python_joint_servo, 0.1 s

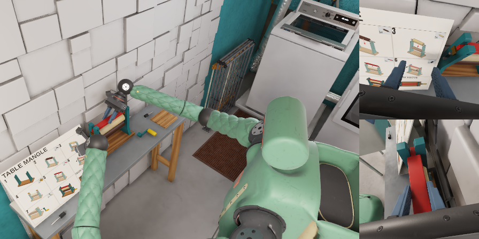R joints 41 43 -26 84 -91 81 -55, 890 -365 990, 21 68 -70, 95 -30 0, 32. L joints 60 20 -65 99 34 -71 -139, 880 -113 1025, 62 -33 -71, -46 -89 0, 53. Torso joints 753. Base. Camera 270 654 2090, 16 -73 -67, -94 -31 11
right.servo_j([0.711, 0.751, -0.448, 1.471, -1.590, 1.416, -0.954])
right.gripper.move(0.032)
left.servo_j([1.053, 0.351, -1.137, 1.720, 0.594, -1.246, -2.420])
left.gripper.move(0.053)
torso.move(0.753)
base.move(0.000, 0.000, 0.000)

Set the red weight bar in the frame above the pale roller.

right.servo_j([0.710, 0.750, -0.448, 1.472, -1.589, 1.416, -0.953])
right.gripper.move(0.052)
left.servo_j([1.062, 0.357, -1.131, 1.726, 0.607, -1.252, -2.424])
